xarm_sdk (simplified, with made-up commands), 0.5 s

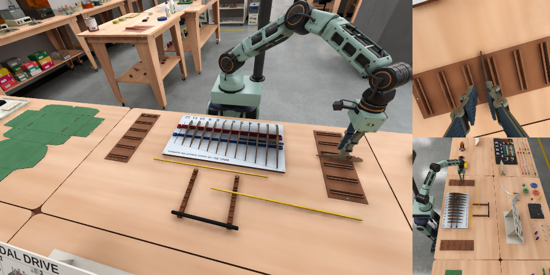R 421 479 68, -1 -1 -100, -100 1 1, 19. Base. Camera 1010 140 611, -70 -23 -68, -25 97 -7
arm.set_servo_cartesian([420.9, 478.5, 68.2, 179.4, -0.8, -90.7])
arm.set_gripper_position(117)
base.move(0.0, 0.0, 0.0)

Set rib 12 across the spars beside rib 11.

arm.set_servo_cartesian([421.0, 491.1, 68.8, 179.5, -0.3, -92.6])
base.move(0.1, 0.2, 0.0)
